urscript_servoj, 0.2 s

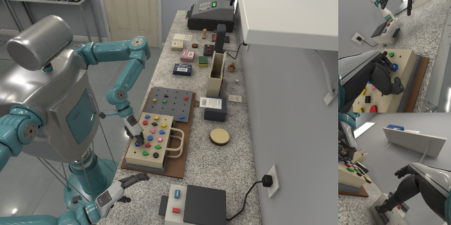R joints 8 95 -24 112 -141 -30 -139, 488 -315 155, 58 52 -63, 45 45 77, 96, tips 15 -12 123, 21 106 124, 4 106 125. L joints 108 11 -103 115 57 -66 82, 410 -71 81, -1 0 -100, -83 55 1, 16, tips 17 -24 106, 18 -66 103, 7 -44 74. Torso joints 298. Base. Camera 654 -612 859, -12 69 -72, 99 17 0
servoj([0.1481, 1.6566, -0.4249, 1.9551, -2.4652, -0.5151, -2.4345]) # right
rq_move(0) # right
set_thumb([0.015, -0.012, 0.123]) # right
set_index([0.021, 0.106, 0.124]) # right
set_middle([0.004, 0.106, 0.125]) # right
servoj([1.8764, 0.1881, -1.7932, 2.0077, 0.9996, -1.1564, 1.4240]) # left
rq_move(214) # left
set_thumb([0.017, -0.024, 0.106]) # left
set_index([0.018, -0.066, 0.103]) # left
set_middle([0.007, -0.044, 0.074]) # left
set_torso([0.298])
set_base([0.000, 0.000, 0.0000])

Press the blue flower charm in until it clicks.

servoj([0.1440, 1.6524, -0.4143, 1.9504, -2.4790, -0.5127, -2.4193]) # right
servoj([1.8553, 0.1769, -1.8155, 1.9947, 1.0045, -1.1505, 1.4147]) # left
rq_move(206) # left
set_thumb([0.016, -0.024, 0.106]) # left
set_index([0.016, -0.072, 0.110]) # left
set_torso([0.296])
set_base([0.000, 0.000, -0.0001])
